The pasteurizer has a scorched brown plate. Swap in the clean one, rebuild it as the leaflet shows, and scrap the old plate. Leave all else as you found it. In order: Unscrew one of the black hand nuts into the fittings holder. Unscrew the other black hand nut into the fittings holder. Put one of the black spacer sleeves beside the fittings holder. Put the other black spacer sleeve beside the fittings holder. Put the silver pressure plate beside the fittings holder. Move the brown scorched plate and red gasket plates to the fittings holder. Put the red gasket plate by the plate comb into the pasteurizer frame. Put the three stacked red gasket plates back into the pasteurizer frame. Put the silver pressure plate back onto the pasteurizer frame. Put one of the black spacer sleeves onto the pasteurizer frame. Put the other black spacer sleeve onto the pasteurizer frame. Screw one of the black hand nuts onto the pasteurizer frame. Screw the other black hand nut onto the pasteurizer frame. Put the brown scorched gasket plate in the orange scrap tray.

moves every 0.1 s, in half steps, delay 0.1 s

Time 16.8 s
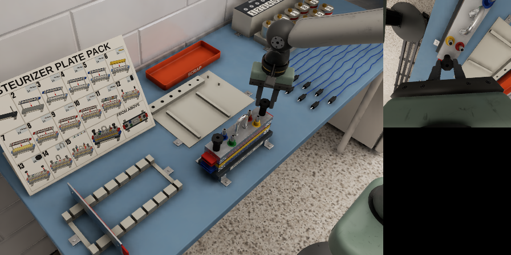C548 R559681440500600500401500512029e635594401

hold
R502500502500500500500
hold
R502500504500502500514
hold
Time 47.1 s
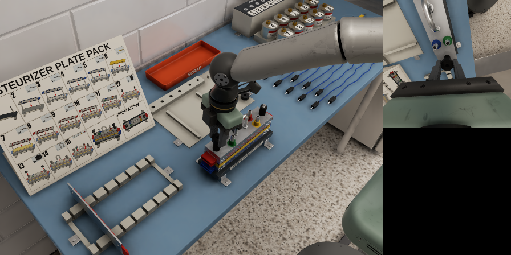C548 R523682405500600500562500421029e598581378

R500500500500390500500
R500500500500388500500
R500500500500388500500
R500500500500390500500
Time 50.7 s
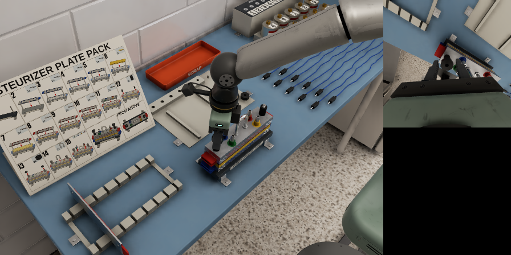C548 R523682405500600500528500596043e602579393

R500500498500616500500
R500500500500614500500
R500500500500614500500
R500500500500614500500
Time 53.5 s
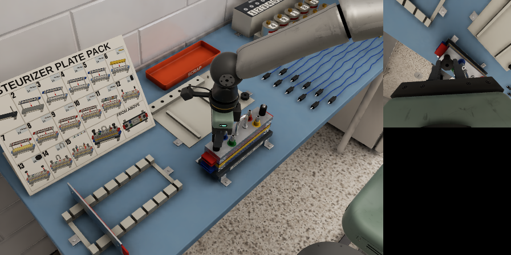C548 R523681405500600500491500600029e602579396

R500500500500388500500
R500500500500388500500
R500500500500390500500
R500500500500390500500
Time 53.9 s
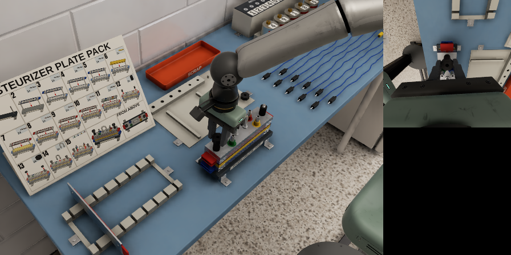C548 R523681405499600500418500558029e603580403

R500500500500390500500e501506524
R500500500500398500500
R500500500500436500500
R500500500500478500500
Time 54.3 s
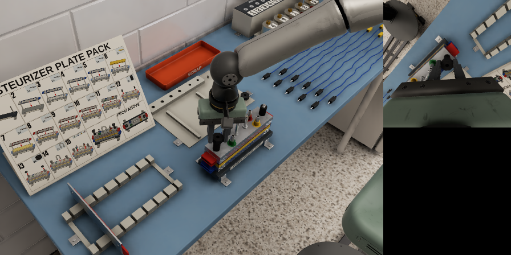C548 R523681405500600500402500479029e604581408

hold
hold
R500500500500500500514
R500500500500510500500
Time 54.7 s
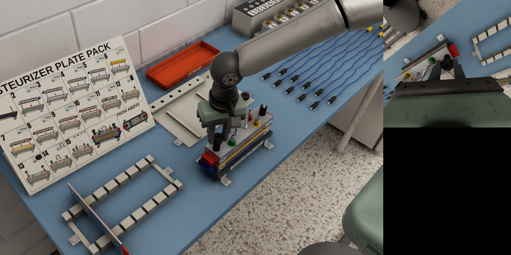C548 R523681405500600500405499470029e604582409

R500500500500550498500
R500500500500592500500
R500500500500612500500
R502500500500616500500
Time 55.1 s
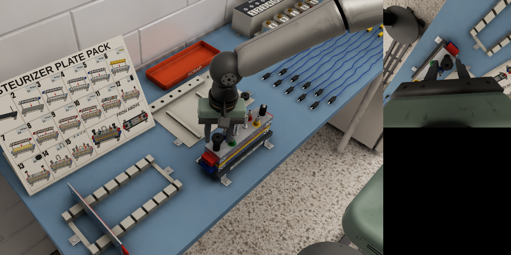C548 R523681405500600500400500506043e603581406

R500500500500616500500
R500500500500616500500
R500500500500616500500
R500500500500616500500
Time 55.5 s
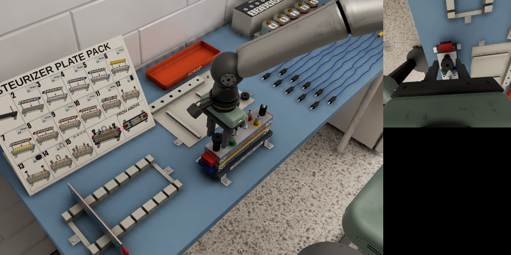C548 R523681405499600500443500582043e603580400

R500500500500614500500
R500500500500614500500
R500500500500616500500
R500500500500616500500
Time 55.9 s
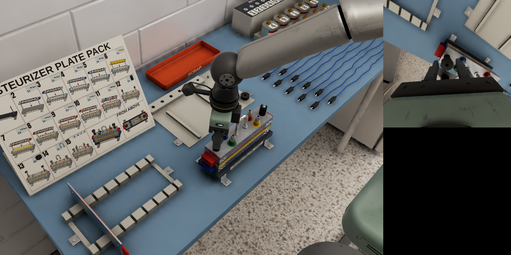C548 R523681405499600500528500596043e602579393

R500500500500616500500
R500500500500616500500
R500500500500614500500
R500502500500614500500
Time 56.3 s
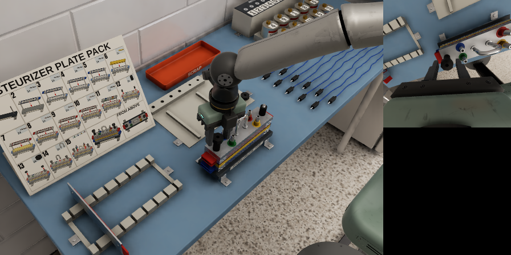C548 R523681405500600501593500538043e601579387

R500500500500616500500e492506466
R500500500500616500500
R500500498500616500500
R500500500500612500500
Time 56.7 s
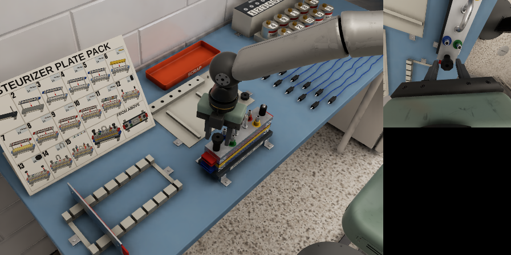C548 R523681405500600500588500452043e599581380

R500500500500592500500
R500500500500566500460
R500500500500536500460
R500500500500504500469
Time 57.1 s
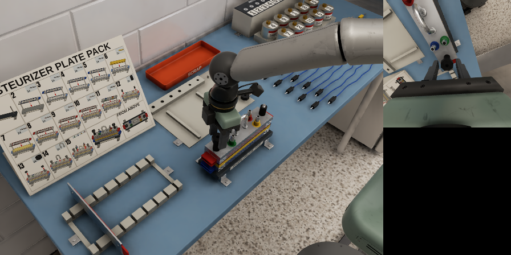C548 R523681405501600500536500407031e598582376

R500500500500454500500
R500500500500410500500
R500500500500392500500
R500500500500388500500
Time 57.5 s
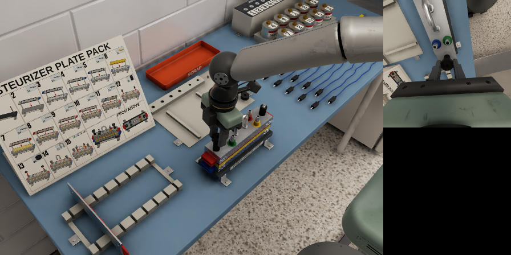C548 R523681405501600500562500421029e598581378

R500500500500390500500
R500500500500390500500
R500500500500390500500
R500500500500390500500
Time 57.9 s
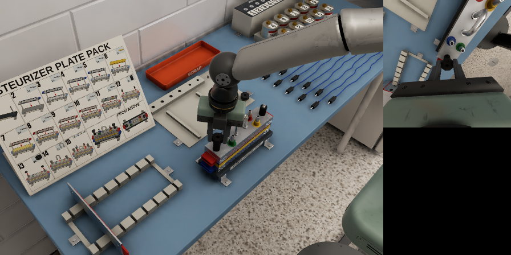C548 R523681405500600500600500495029e600580384

R500500500500390500500
R500500500500388500500
R500500500500388500500
R500500500500390500500
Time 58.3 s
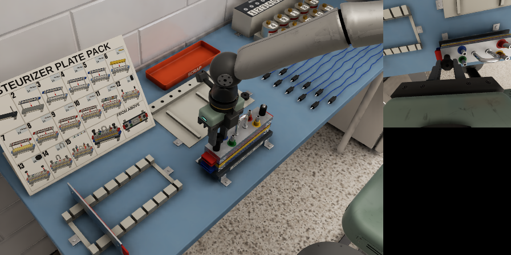C548 R523681405500600501569500572029e601579390

R500500500500390500500
R500500500500390500500
R500500500500390500500
R500500500500388500500
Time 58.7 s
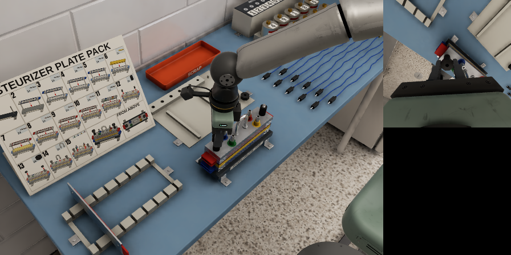C548 R523681405499600500491500600029e602579396

R500500500500388500500e501502522
R500500500500390500500
R500500500500390500500
R500500500500388500500
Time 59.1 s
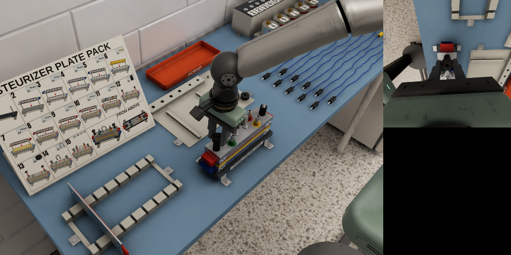C548 R523681405499600500419499558029e603580402

R500500500500390500500
R500500500500398500500
R500500500500436500500
hold
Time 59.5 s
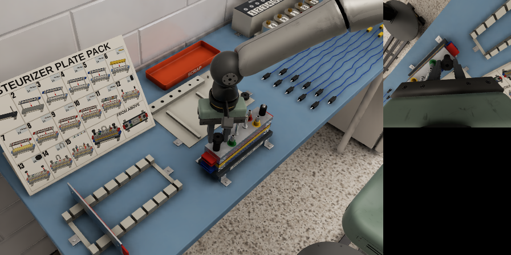C548 R523681405500600499402499479029e604581409

hold
R500500500500500500500
hold
R500500500500500500514
hold
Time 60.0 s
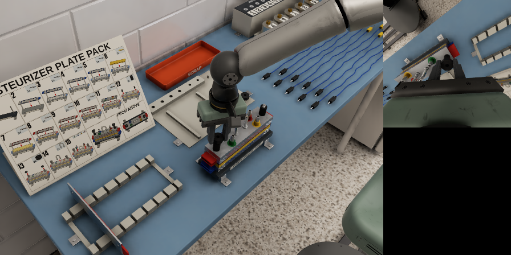C548 R523681405500600499405499470029e604582409

R500500500500510500500
R500500500500550500500
R500500500500592500500
R500500500500612500500
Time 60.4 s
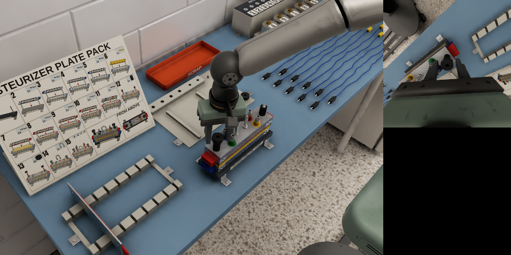C548 R523681405500600499401499486043e604581408

R500500500500616500500
R500500500500614498500
R500500500500614498500
R500500500500616500500
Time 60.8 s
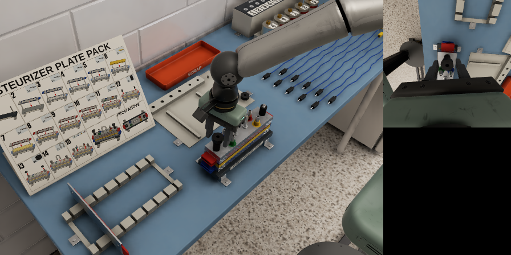C548 R523681405500600500426500567043e603580401

R500498500500616500500
R500500500500616500500
R500502500500616500500
R500500500500616500500
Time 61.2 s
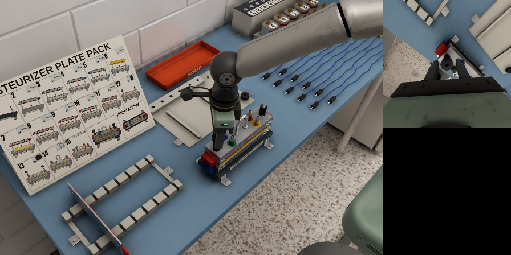C548 R523681405500600500506500600043e602579395

R500500500500614500500
R500500500500616500500
R500500500500616500500
R500500500500616500500
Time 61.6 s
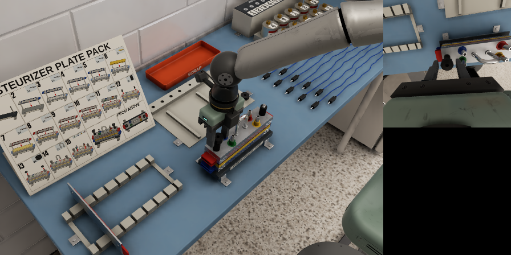C548 R523681405500600500582500558043e601579389

R500500500500614500500
R500500500500614500500e492506464
R500500500500616500500
R500500498500616500500
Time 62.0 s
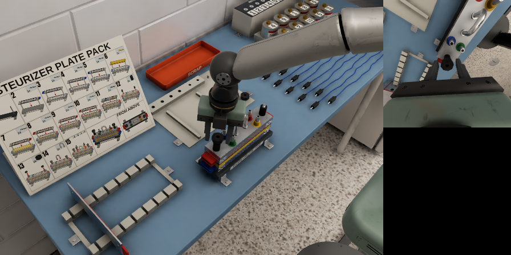C548 R523681405500600500596500473043e600580382

R500500500500612500500
R500500500500592500500
R500500500500568500460
R502500500500538500460
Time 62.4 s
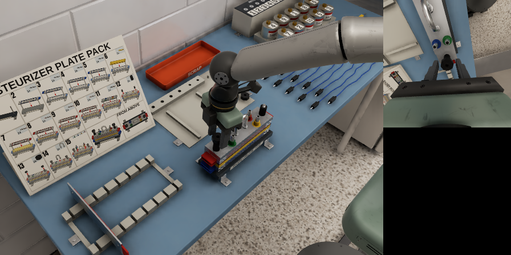C548 R523681405500600500546500411043e598581376

R500500500500504500460
R500500500500454500500
R500500500500410500500
R500500500500392500500
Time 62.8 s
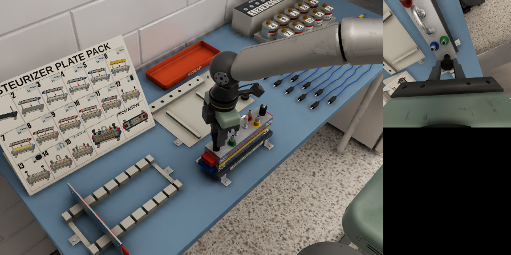C548 R523681405500600500545500411029e598581376

R500500500500388500500
R500500500500388500500
R500500500500390500500
R500500500500390500500
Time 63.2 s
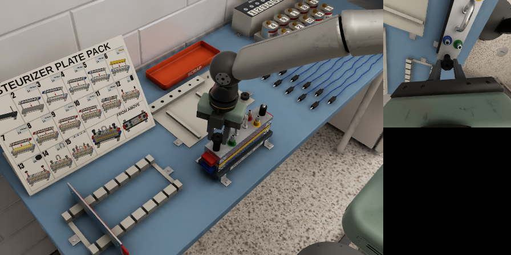C548 R523681405500600500597500474029e600580383

R500500500500388500500
R500500500500388500500
R500500500500390500500
R500500500500390500500
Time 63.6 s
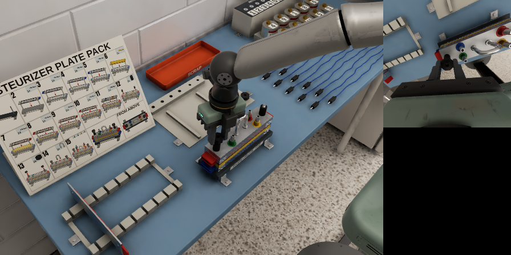C548 R523681405500600500583500556029e601579389

R500500500500390500500
R500500500500388500500
R500500500500388500500
R500500500500390500500
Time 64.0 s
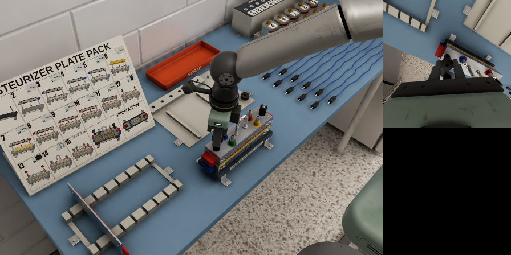C548 R523681405500600500512500599029e602579395

R500500500500390500500
R500500500500388500500
R500500500500388500500
R500500500500390500500
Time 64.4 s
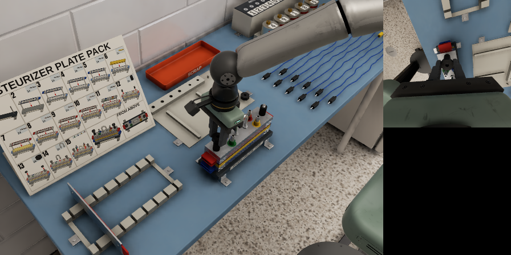C548 R523681405500600500433500574029e603580401

R500500500500390500500
R500500500500388500500e501504524
R500500500500396500500
R500500500500438500500
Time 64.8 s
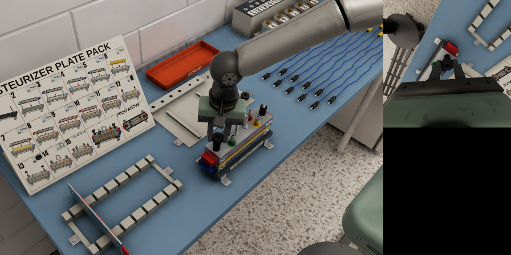C548 R523681405500600500400500497029e603581407

R500500500500480500500
hold
hold
R500500500500500500514
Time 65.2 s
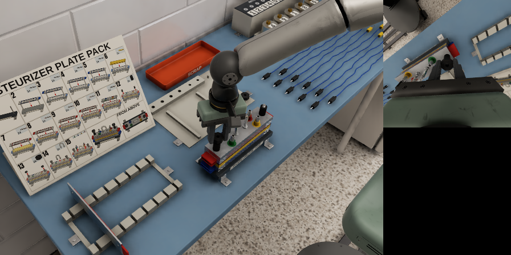C548 R523681405500600500405500470029e604581409

R500500500500508500500
R500500500500550500500
R500500500500594500500
R500500500500612500500
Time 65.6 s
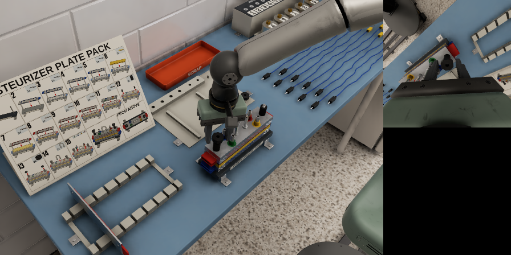C548 R523681405500600500401500486043e603581408

R500500500500614500500
R500500500500614500500
R500500500500616500500
R500500500500616500500
